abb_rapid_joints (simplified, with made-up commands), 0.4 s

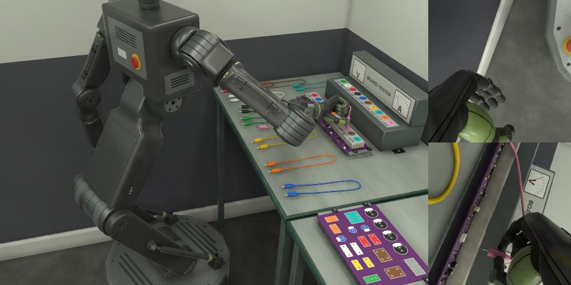R joints 33 55 -65 99 -31 -57 28, 558 -387 872, 54 -78 -32, 83 55 6, 1, tips 17 34 106, 19 57 108, 6 45 63, -11 43 56, -22 42 51. L joints -32 11 -1 42 10 -28 37, -161 303 439, -69 -32 -65, -40 -58 71, 36, tips 15 -21 124, 21 -72 126, 4 -73 125, -12 -73 122, -27 -75 109. Torso joints 449. Base. Camera -649 -1121 1668, 52 65 -55, 77 -63 -1
T_ROB_R: MoveAbsJ [32.9,55.1,-64.9,98.6,-30.7,-57.2,28.3], v10, fine, tool0;
T_ROB_R: g_MoveTo 1.2;
T_ROB_R: Set_thumb [17.0,34.4,106.4];
T_ROB_R: Set_index [18.5,56.6,107.5];
T_ROB_R: Set_middle [6.3,44.6,63.1];
T_ROB_R: Set_ring [-10.6,42.6,56.0];
T_ROB_R: Set_little [-21.6,41.5,51.3];
T_ROB_L: MoveAbsJ [-32.5,10.8,-1.5,42.4,9.6,-28.2,37.1], v10, fine, tool0;
T_ROB_L: g_MoveTo 36.1;
T_ROB_L: Set_thumb [15.3,-21.3,124.5];
T_ROB_L: Set_index [21.0,-72.3,125.6];
T_ROB_L: Set_middle [4.1,-72.5,125.2];
T_ROB_L: Set_ring [-12.4,-73.0,121.7];
T_ROB_L: Set_little [-27.2,-75.4,109.2];
Set_torso [448.8];
Set_base [0.0,0.0,0.0];

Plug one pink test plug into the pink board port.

T_ROB_R: MoveAbsJ [32.5,54.7,-65.0,97.8,-31.4,-57.0,29.0], v20, fine, tool0;
T_ROB_R: g_MoveTo 0.0;
T_ROB_R: Set_thumb [18.0,43.8,101.6];
T_ROB_R: Set_index [19.7,48.8,103.6];
T_ROB_R: Set_middle [6.3,44.6,63.2];
T_ROB_R: Set_ring [-10.8,42.8,55.5];
T_ROB_R: Set_little [-21.1,41.5,51.4];
T_ROB_L: g_MoveTo 36.6;
T_ROB_L: Set_thumb [15.4,-21.1,124.5];
T_ROB_L: Set_index [21.0,-72.4,125.7];
T_ROB_L: Set_middle [4.1,-73.2,125.2];
T_ROB_L: Set_ring [-12.5,-72.9,121.7];
T_ROB_L: Set_little [-27.2,-76.0,109.5];
Set_base [0.1,0.0,0.0];
